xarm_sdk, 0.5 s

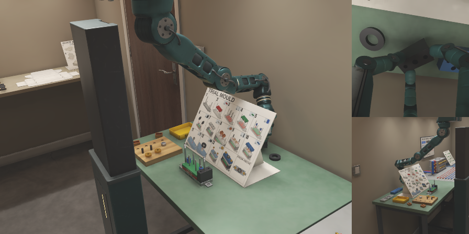R 558 25 67, -1 1 -100, 31 95 0, 37, tips 0 -18 151, 36 21 151, -19 11 151. Base. Camera -341 -963 746, 40 83 -39, 88 -46 -7
arm.set_servo_cartesian([558.3, 24.8, 67.5, 179.8, -0.6, 161.7])
arm.set_gripper_position(215)
arm.move_thumb(0.0, -17.6, 151.4)
arm.move_index(35.6, 20.6, 151.5)
arm.move_middle(-19.2, 11.1, 151.4)
base.move(0.0, 0.0, 0.0)

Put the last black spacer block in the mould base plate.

arm.set_servo_cartesian([562.8, 10.4, 120.5, 180.0, 0.0, 175.0])
arm.set_gripper_position(130)
arm.move_thumb(-1.0, 2.4, 140.5)
arm.move_index(16.0, 8.8, 145.6)
arm.move_middle(2.8, -7.9, 135.4)
